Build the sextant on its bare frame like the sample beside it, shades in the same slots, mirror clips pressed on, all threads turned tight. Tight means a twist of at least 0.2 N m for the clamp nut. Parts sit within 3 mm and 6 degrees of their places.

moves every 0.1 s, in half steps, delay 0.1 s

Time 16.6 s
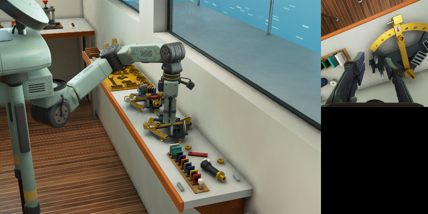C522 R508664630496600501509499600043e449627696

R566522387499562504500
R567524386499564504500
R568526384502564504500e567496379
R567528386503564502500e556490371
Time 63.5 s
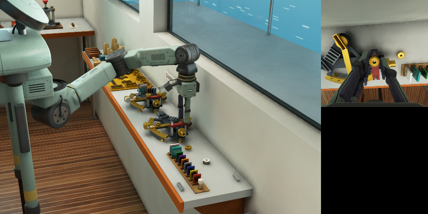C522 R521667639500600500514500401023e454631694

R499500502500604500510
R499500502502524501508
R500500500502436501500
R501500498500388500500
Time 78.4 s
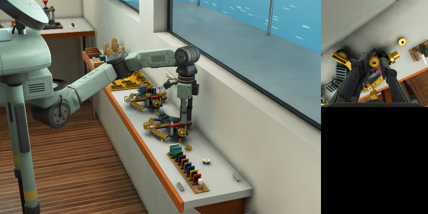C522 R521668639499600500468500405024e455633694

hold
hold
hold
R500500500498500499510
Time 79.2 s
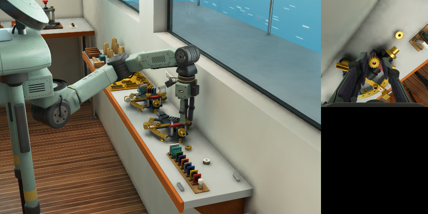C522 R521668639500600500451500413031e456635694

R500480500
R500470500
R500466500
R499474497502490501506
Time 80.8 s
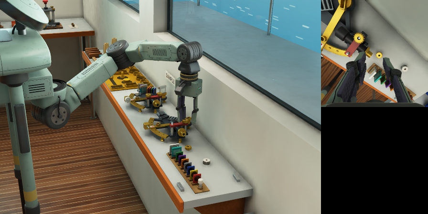C522 R523661623500600500590500457037e457620683

R502498472500414500500e516504484
R502504477500428500500
R503514485500450500500
R501532491500470500500
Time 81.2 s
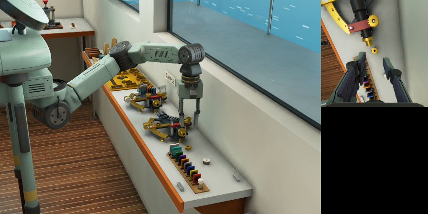C522 R523661618500600500599500513037e460620680

R501550496498488499500
R500566500
R502570501
R500560500500500500500
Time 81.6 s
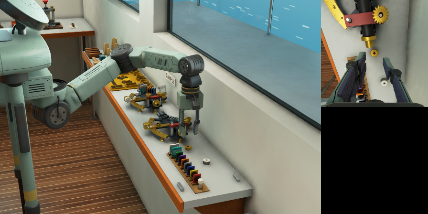C522 R524673617500600500598500522037e461623681

R500542500
R500522500
hold
R500502500
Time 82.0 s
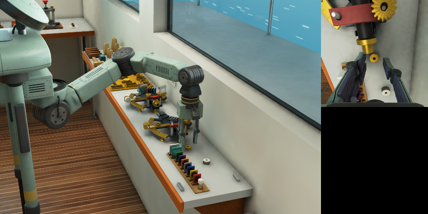C522 R524680617500600500598500522037e462627683

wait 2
R500508500
R499516502
R499522502
R500520500
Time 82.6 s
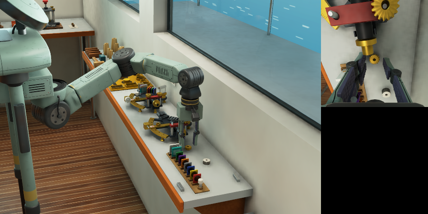C522 R524682617500600500598500522037e462627683

R500512500
R500506500
hold
R500500500500500500478
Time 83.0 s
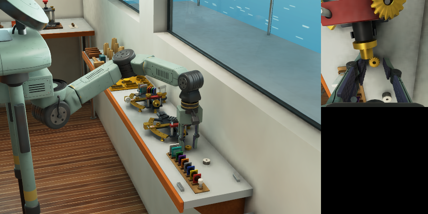C522 R524685617500600500598500522037e462629683

R500500500
hold
hold
hold
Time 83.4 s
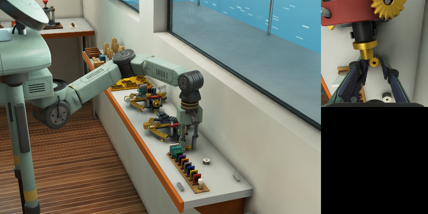C522 R524685617500600500598500522025e462629683

hold
hold
hold
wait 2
R500486500
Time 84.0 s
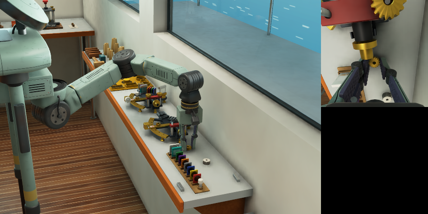C522 R524685617500600500598500522023e462629683

R500470500
R500444500
R500422500
R500414500
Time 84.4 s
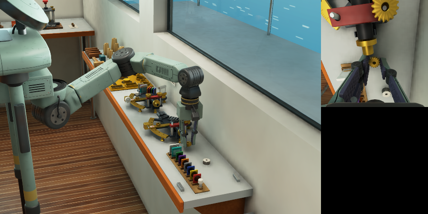C522 R524679617500600500598500522023e462626683

R498424499500496500500
R497448501502484501500e495480489
R495472507502466501500e500502500
R492490512500442500500e493502510
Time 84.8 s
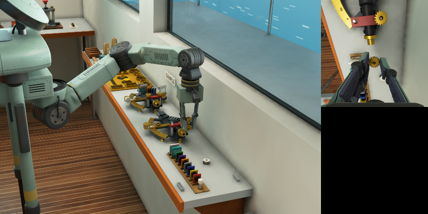C522 R523663617500600500596500527023e460620680

R489498516500422500500e484494516
R483500517500410500500e486500517
R483500517500402500500e482498519
R485500519500400500500e486506520
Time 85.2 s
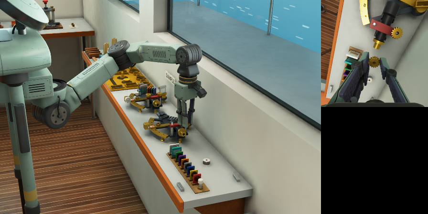C522 R521662620500600500570500571023e458620682

R484498520500398500500e485498519
R484502520500398500500e485502519
R484500520500398500500e483500517
R483500517500398500500e481496516
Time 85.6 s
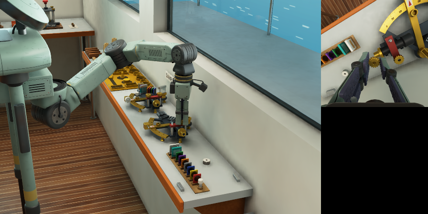C522 R517662624500600500505500600023e455620687

R485498519502400501500e484500516
R484500520502398501500e484500516
R484502520500398500500e485508519
R485500519500400500500e479496517
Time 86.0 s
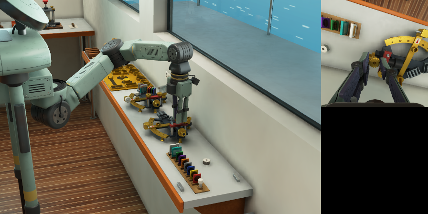C522 R514662628500600501436499577023e451620690

R484500520500398500500e483504517
R485498519500404500500e483498515
R486500517500414500500e476486510
R489500512502432501500e476476503
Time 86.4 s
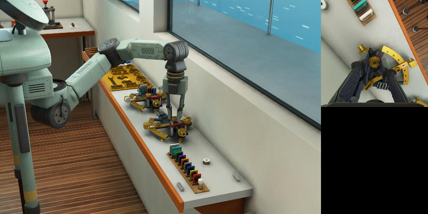C522 R511662632500600500401500516023e447620694

R493502507500452500500e483484503
R495508504500474500500
R499512502
R500510500
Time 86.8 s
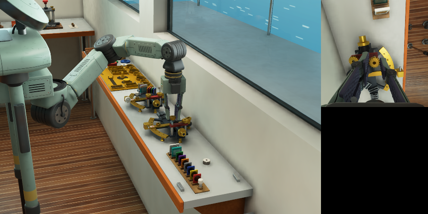C522 R509663634500600501402500478023e443617695

R500504500500500500500
hold
hold
R500500500500498500500
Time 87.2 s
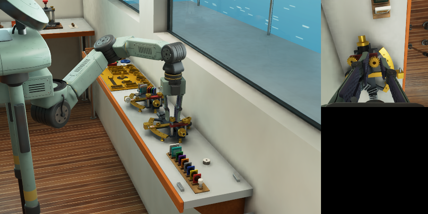C522 R509664634500600501403500478023e444617695

R500500500500494500500
R501502498498492499500
R501504498498494499500
R500506500
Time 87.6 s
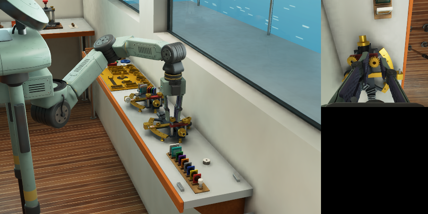C522 R509664634500600500404500474023e443617695

R500506500
R500508500
R498508499
R498508499
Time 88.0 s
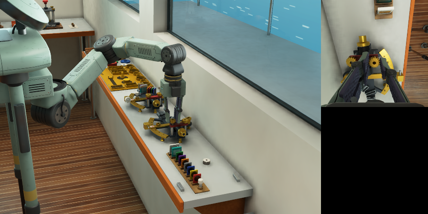C522 R509666634500600500404500473023e443617695

R500506500
hold
hold
R500502500500550500500
R500502500500600500500
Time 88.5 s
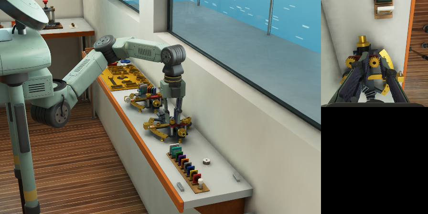C522 R509666634500600500404500473023e443617695

R500502500500622500500
R501502498500624500500e526552508
R501502498500626500500
R501504498500626500500
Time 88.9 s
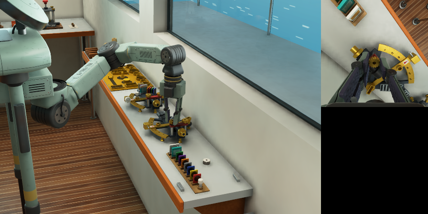C522 R509667634500600500413500549023e447626697

R501504498500622500500e507514500
R501504498499626502500e501502498
R501504498499626502500e498496499
R501504498500626500500e503504499
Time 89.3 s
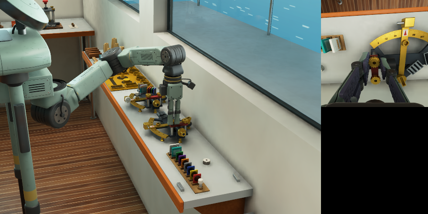C522 R509667634500600500484500599023e449630698

R501504498500622500500e500500500
R499504497500626500500e503504499
R499504497500626500500e500500500
R499504497500628500500e503504499
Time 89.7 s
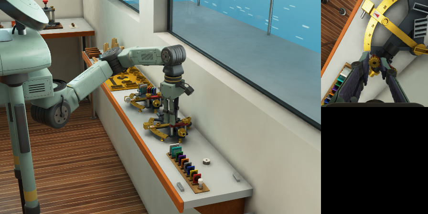C522 R509667634500600500567500575023e449630698

R499504497500624500500e500500500
R499504497499624502500e503502499
R499504497499624502500e500500500
R499504497500628500500e501500498
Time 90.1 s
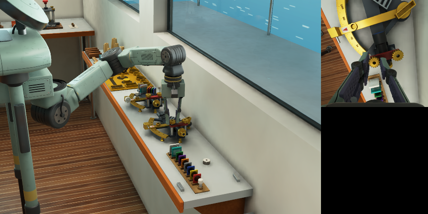C522 R509667634500600500600500495023e449631698

R498504499500626500500e501500498
R498504499500626500500e502504501
R498504499500624500500e500500500
R498504499500626500500e501500498
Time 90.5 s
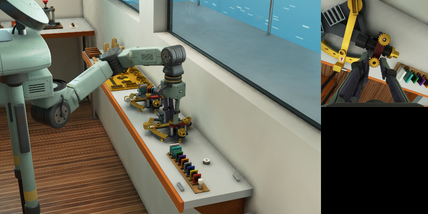C522 R509667634500600500558500418023e449631698

R498504499500624500500e501500498
R498504499502608501510
R498504499502524501508
R500502500500434500500e487474498
